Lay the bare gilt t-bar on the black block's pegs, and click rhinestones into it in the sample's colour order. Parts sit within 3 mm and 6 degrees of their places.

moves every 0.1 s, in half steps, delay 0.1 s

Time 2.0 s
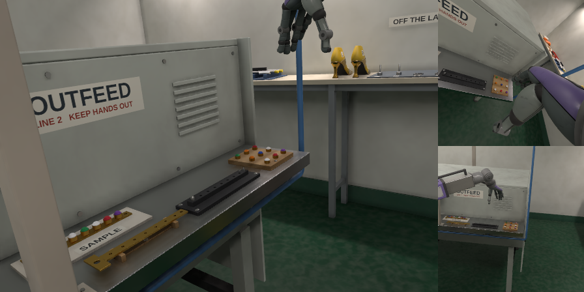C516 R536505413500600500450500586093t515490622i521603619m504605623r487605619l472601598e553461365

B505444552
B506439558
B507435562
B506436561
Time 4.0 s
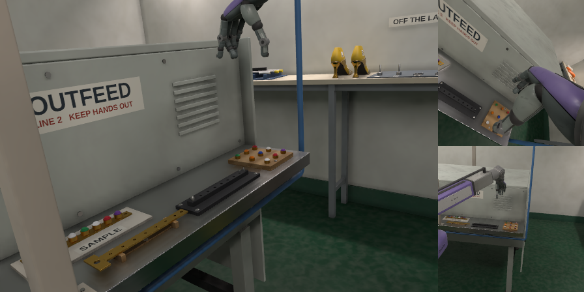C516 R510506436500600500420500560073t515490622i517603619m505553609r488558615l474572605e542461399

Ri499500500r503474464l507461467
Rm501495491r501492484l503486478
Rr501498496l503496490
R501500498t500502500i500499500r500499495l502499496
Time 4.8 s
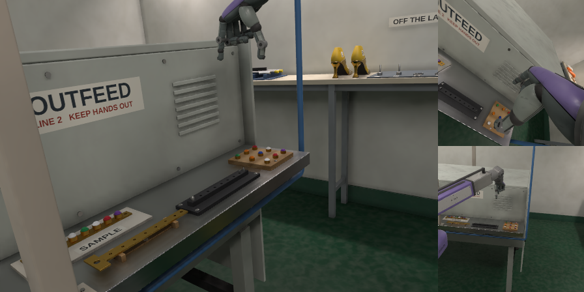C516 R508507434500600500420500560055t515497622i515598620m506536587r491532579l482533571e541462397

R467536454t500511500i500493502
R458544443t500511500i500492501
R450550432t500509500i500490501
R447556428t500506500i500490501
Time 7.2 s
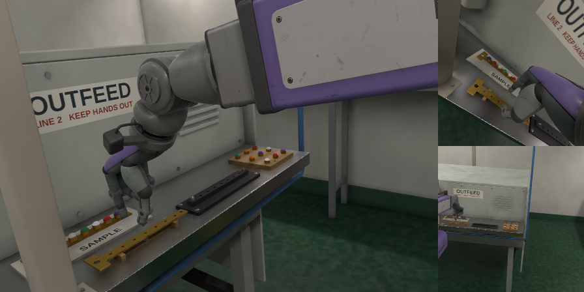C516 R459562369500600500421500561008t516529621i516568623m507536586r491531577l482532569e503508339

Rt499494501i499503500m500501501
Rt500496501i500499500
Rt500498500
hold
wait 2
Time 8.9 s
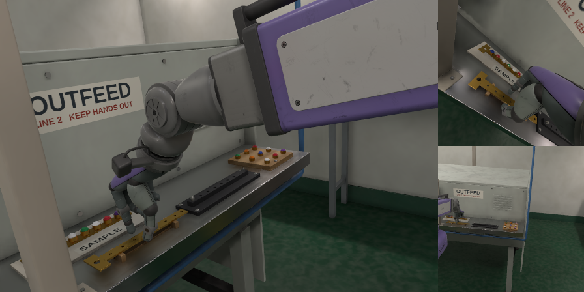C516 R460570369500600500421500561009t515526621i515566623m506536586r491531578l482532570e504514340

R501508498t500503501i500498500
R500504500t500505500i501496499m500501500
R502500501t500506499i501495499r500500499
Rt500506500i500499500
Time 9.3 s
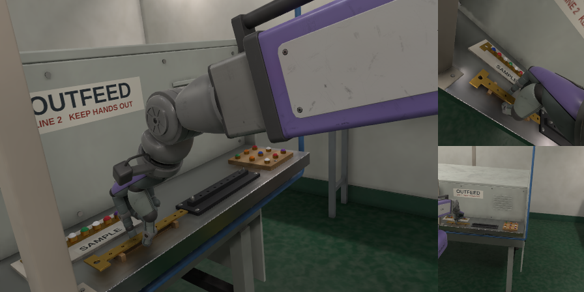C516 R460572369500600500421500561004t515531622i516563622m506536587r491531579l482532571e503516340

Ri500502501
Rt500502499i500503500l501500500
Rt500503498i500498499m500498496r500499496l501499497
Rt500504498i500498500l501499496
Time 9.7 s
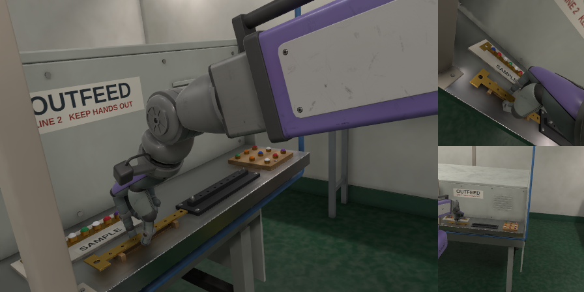C516 R460572369500600500421500561002t515534622i516565623m506536586r491531578l482532570e504516340

Rt500507498i500495499m500498496r500499496l501499496
Rm500498496r500499496l501499496
Rt501505499i501495499m500498496r500499496l501500496
Rm500499496r500499496
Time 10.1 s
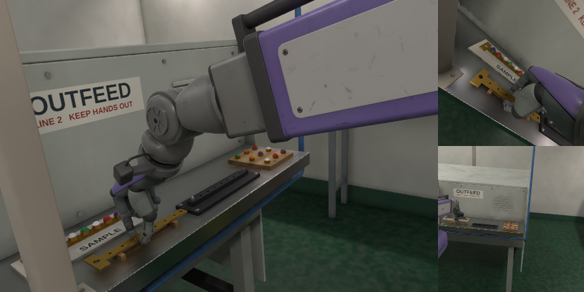C516 R460572369500600500421500561000t515535621i515565622m506534580r492530573l483531564e504516340

Rm500499496r500499496l501500498
R500492500r500500496
R502484501
R506474508
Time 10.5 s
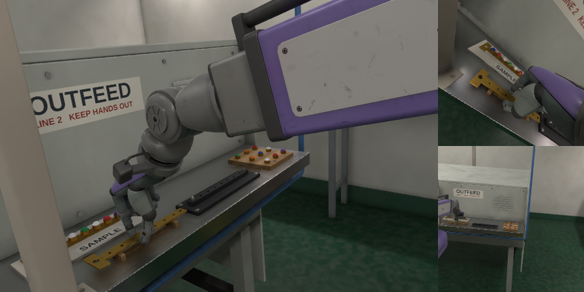C516 R460571369500600500421500561000t515535621i516564622m506533577r492529570l483531561e504514340

R514466518
R526466534
R538474550
R550486568
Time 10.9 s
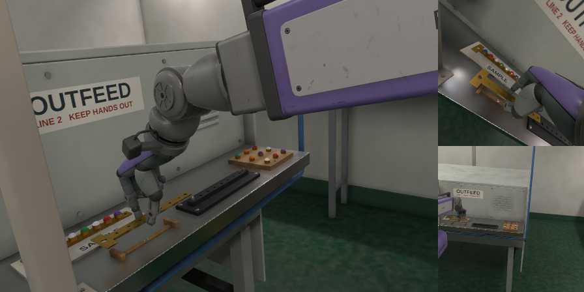C516 R464565374500600500421500561000t515535621i516564622m506533577r492529569l483531561e506510343

R559492580502500499500
R563496588505500497500
R565498588505502495500
R559498580505502495500
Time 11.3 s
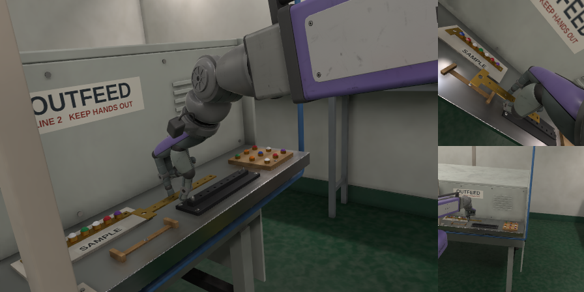C516 R476564391501600502421500561000t515535621i516564622m506533577r492529569l483531561e514509356

R556498575505502495500
R547498563505502495500
R541498555
R532498542503500497500
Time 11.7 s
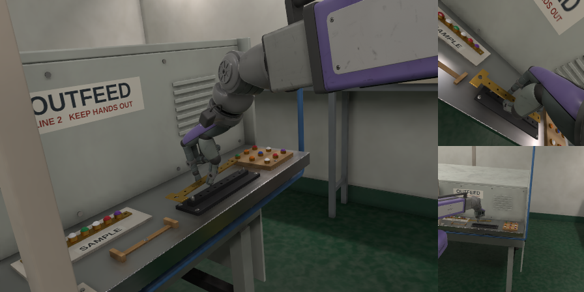C516 R486564406504600505422500562000t515535621i516564622m506533577r492529569l483531561e522509368

R526498534502500499500
R517498521
R511498513
hold
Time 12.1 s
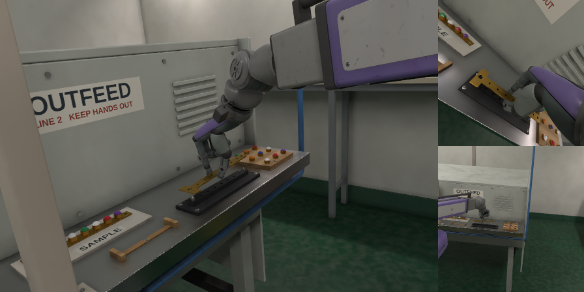C516 R491564413505600506422500562000t515535621i516564622m506533577r492529569l483531561e525509374

hold
hold
hold
R502498501
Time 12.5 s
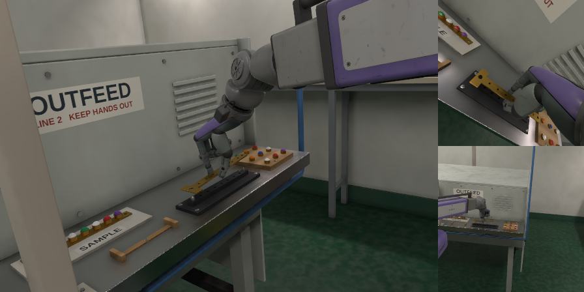C516 R491564413505600506422500562000t515535621i516564622m506533577r492529569l483531561e526509375

hold
hold
hold
R501502498
R501504498
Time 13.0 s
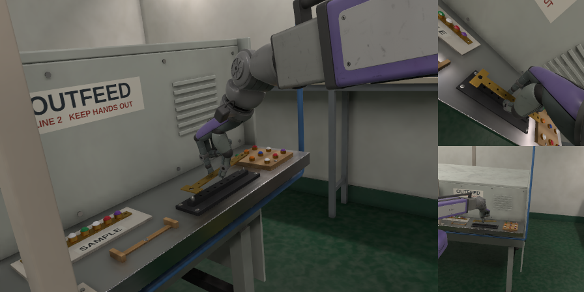C516 R492564414505600506422500562000t515535621i516564622m506533577r492529569l483531561e526509375

R502506501
R502508501
R502508499
R502508499
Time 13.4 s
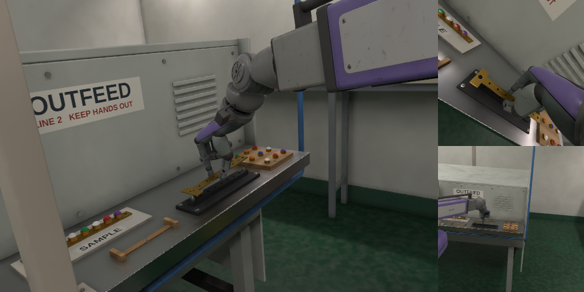C516 R492566414505600506422500562000t515535621i516564622m506533577r492529569l483531561e526511375

R502508501
R500508500
R501506498
R502504499
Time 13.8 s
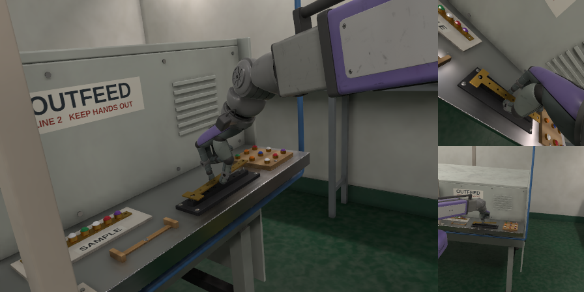C516 R492568413505600506422500562000t515535621i516564622m506533577r492529569l483531561e526513375

R502502501
hold
hold
hold
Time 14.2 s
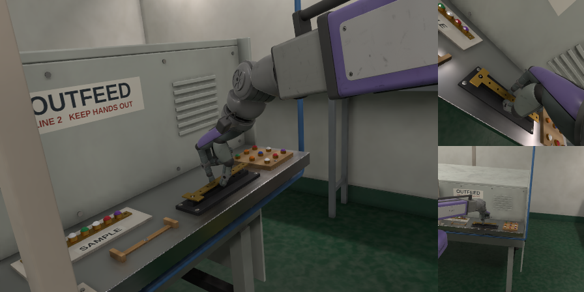C516 R492568414505600506422500562000t516535622i516564622m506533577r492529569l483531561e526513375

hold
R502500499
R502502501
R502502501
R500502500
R500502500
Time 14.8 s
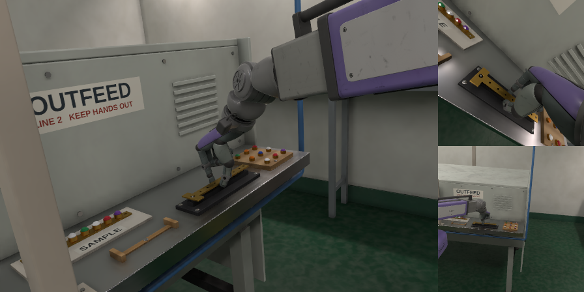C516 R492569414505600506422500562000t516535622i516564622m506533577r492529569l483531561e526513375

R500502500
R502502499
R502500499
hold
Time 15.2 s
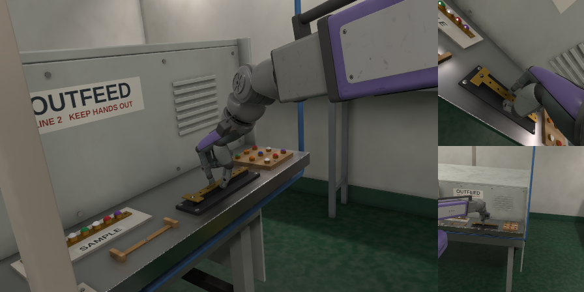C516 R492570413505600506422500562000t516535622i516564622m506533577r492529569l483531561e526514375

hold
hold
R500500500t500503499i500498500
Rt500499500i500499500r500500501
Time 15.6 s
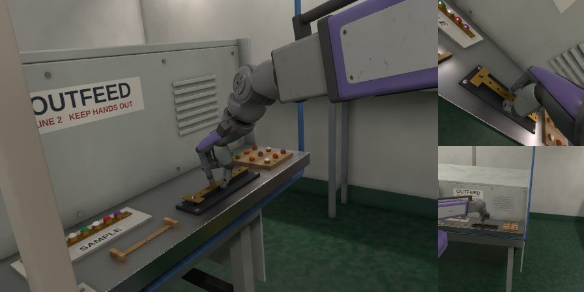C516 R492570414505600506422500562000t516535622i516565623m506533577r492529569l483531561e526514375

R502500501i500501500r500500501
Rt500499500r500500499
Rt500499500i500501500r500500499
Ri500501500
R501496498t500498500i500502500
R501494498i500502500
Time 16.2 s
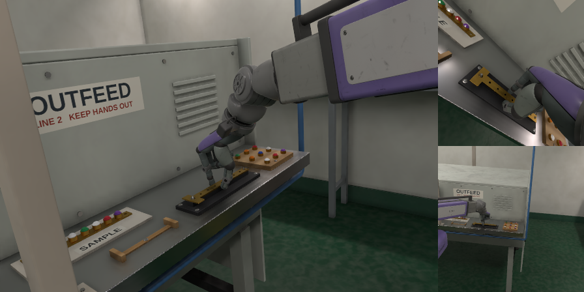C516 R492570414505600506422500562001t515533622i516566623m506533576r492529570l483531561e526514375

R500488500t500495500i500503500m500501503r500501503l500500502
R501480502t500495500m500502505l500500504
R510474515498500501500i499502500m500502506r500500504l500500505
R521474531t500497500i499500500m500503505r499501503l500500504
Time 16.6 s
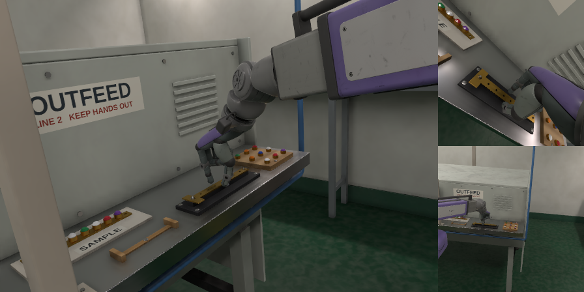C516 R492568414505600506422500562007t515529622i516569623m506534579r492530572l483531563e526513375

R530482550498498501500m500501503r499501503
R540492567498498499500t500501500m500501504r499501503l499502505
R547498579496500501500t500502500i500499500
R550498584t500506499i500496499m500500499r500500498l500501500
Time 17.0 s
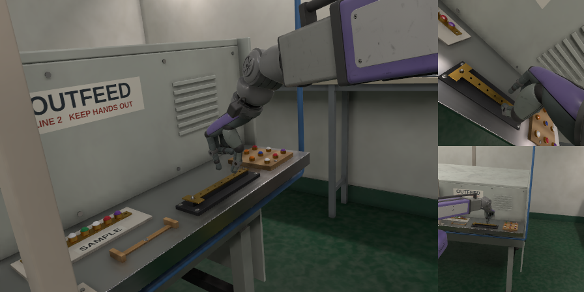C516 R498564424504600504421501562011t515526622i515569623m507536585r491531577l482531568e531510385

R552498589498500501500t500501500i500498500m500501501r501500500l500501501
R553498587496500499500t500502500i500498500m499500500r500500499
R550498582496500499500t500503499i500497499m500499497r500499496l501500498
R547498577t500499501i500501500m500500501r500500501l501500501
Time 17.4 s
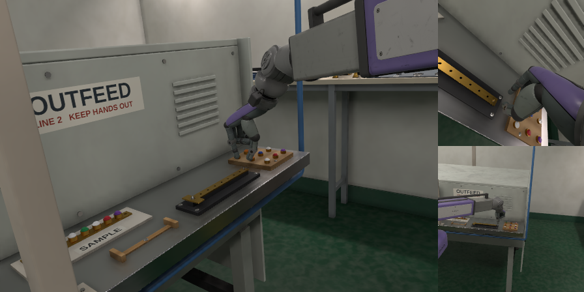C516 R509564444504600500421503562006t515530621i515566623m506536586r491531577l482532570e541510408

R540498567498500501500i500502500r500500501
R534498557498500501500
R527498545498500499500t500499500
R520498532498500499500
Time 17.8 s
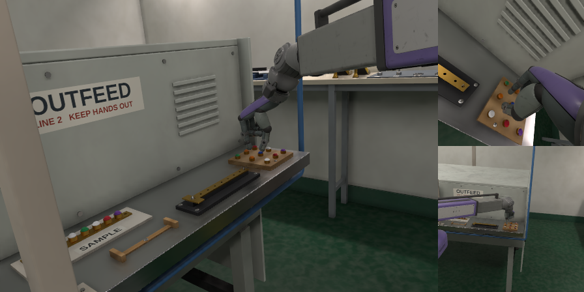C516 R517564457503600498421504561007t515529622i515567623m506536587r491531578l482532570e546510419

R515498523
R509498513
R503498505
hold
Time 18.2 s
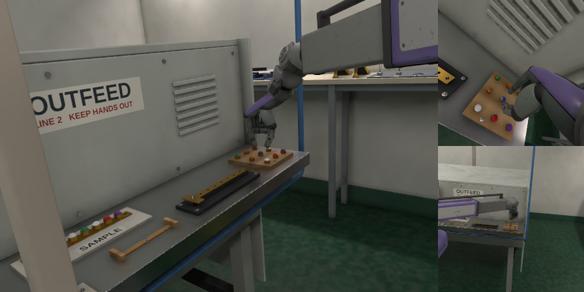C516 R520564462503600497421504561008t515529622i515567623m506536587r491531578l482532570e548510425

hold
R501498498
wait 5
R499498498
hold
hold
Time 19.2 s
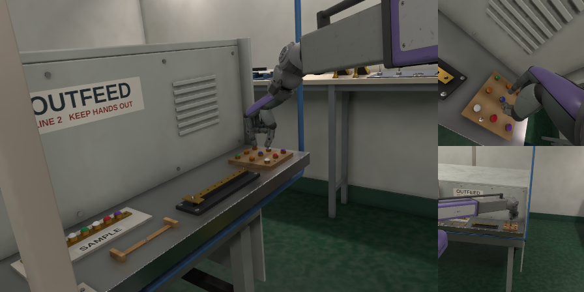C516 R520564462503600497421504561008t515529622i515567623m506536587r491531578l482532570e548510425

hold
R501504498
R499510498
R499516498
R499520498
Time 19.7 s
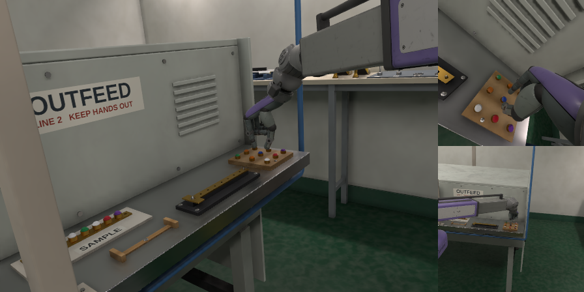C516 R519566462503600497421504561008t515529622i515567623m506536587r491531578l482532570e548511425

R499516498
R499510498t500502500i500502500
R502504499t500505500i500499500
R505502497t500505500i500499500
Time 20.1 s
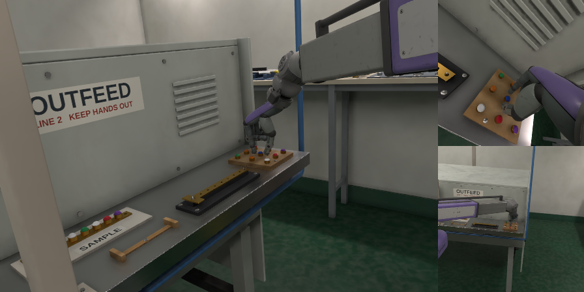C516 R519569462503600497421504561006t515530622i515567623m506536587r491531578l482532570e548514425

Rt500505500i500499500
Rt500504500i500499500
Rt500504500
R501500498t500503500
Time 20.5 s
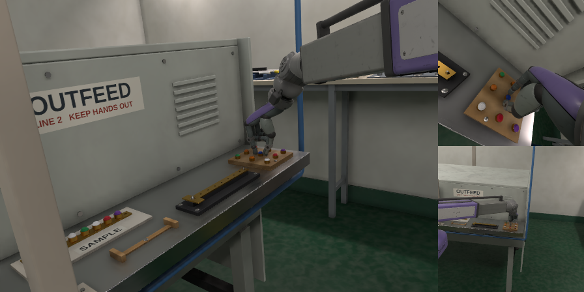C516 R520570462503600497421504561000t515536622i515566623m506536587r491531578l482532570e548514425

Rt500504500i500499500
Rt500504500
Rt500499500i500498500
Rt500501499i500501500
Rt500502499m500499498r500500498l500500499
